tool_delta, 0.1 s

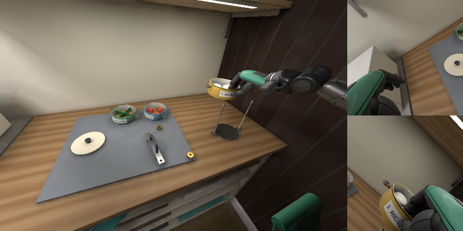R 255 207 456, -15 87 47, -39 -49 78, 0, tips 15 43 123, 19 57 124, 3 55 124, -12 59 121, -28 54 109. L -437 146 116, 0 100 0, 52 0 -85, 96, tips 15 12 123, 21 -106 124, 4 -106 125, -13 -107 122, -28 -104 102. Base. Camera 459, 3 59 80, 100 -5 0

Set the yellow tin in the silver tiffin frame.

R463463487501499501500t502533481i501479489m501490495r501495498l501501500 L500500500500500500500 B500500500
